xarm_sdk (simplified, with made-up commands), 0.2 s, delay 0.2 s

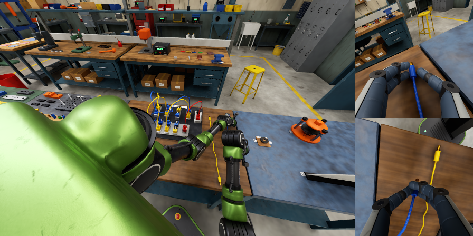R 504 79 82, -6 -3 -100, -84 54 3, 0, tips 0 -9 144, 12 -1 143, -12 13 147. L 881 305 17, 78 45 -43, 29 -88 -37, 14, tips 0 15 145, 12 -16 146, -12 -16 147. Base. Head 49 46. Camera 86 62 736, 45 53 -72, 76 -66 0
right.set_servo_cartesian([503.9, 79.4, 82.1, 178.3, -3.4, -122.4])
right.set_gripper_position(0)
right.move_thumb(0.0, -9.1, 144.4)
right.move_index(11.5, -1.4, 142.8)
right.move_middle(-11.5, 12.6, 146.6)
left.set_servo_cartesian([880.9, 304.5, 17.2, -139.3, -55.1, -16.8])
left.set_gripper_position(94)
left.move_thumb(0.0, 15.0, 144.6)
left.move_index(11.5, -16.1, 146.4)
left.move_middle(-11.5, -15.9, 146.8)
base.move(0.0, 0.0, 0.0)
head.move(49.0, 45.9)

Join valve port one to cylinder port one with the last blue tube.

right.set_servo_cartesian([504.4, 79.8, 82.0, 178.3, -3.4, -122.4])
right.move_thumb(0.0, 0.8, 140.4)
right.move_index(11.5, -3.5, 141.7)
right.move_middle(-11.5, -5.4, 138.5)
left.set_servo_cartesian([879.6, 305.6, 11.3, -139.5, -54.6, -16.5])
left.set_gripper_position(43)
left.move_thumb(0.0, 12.7, 145.6)
left.move_index(11.5, -12.1, 146.4)
left.move_middle(-11.5, -10.9, 146.8)
base.move(0.1, -0.1, 0.0)
